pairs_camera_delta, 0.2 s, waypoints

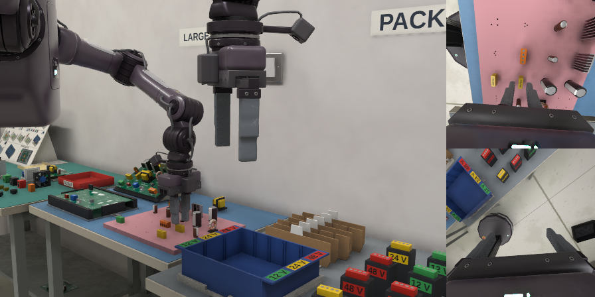R 14 -6 602, 0 99 16, 24 15 -96, 110. L -112 182 1222, 0 99 16, 68 -11 72, 24. Base. Camera 409, 0 -99 -16

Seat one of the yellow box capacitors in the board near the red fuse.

R: position x=+0 y=+0 z=+1 rotation rx=-0.1 ry=+0.0 rz=-0.1 | L: position x=+0 y=+0 z=+1 rotation rx=+0.0 ry=-0.1 rz=+0.0 | base forward=+0 left=+0 turn_left=+0.0
